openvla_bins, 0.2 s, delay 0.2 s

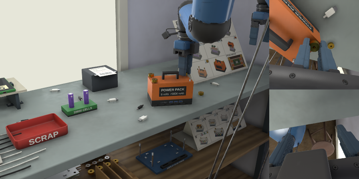R 541 -212 1192, 0 93 36, 80 -22 56, 94. L 191 -69 1051, 0 93 35, 70 -25 67, 21. Base. Camera 417, 0 -93 -36

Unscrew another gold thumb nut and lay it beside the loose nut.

128 128 128 128 128 128 255 128 128 128 128 43 95 31 128 128 128
